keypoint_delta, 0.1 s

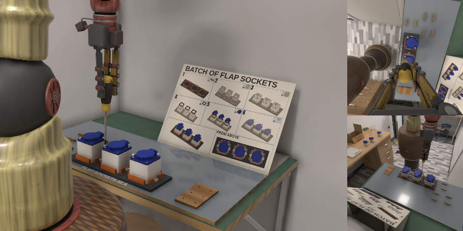R -175 300 1116, 0 100 0, 42 0 91, 31. Camera 559, 1 31 95, 100 -5 0

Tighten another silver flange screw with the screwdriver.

R500500502524499503476500495
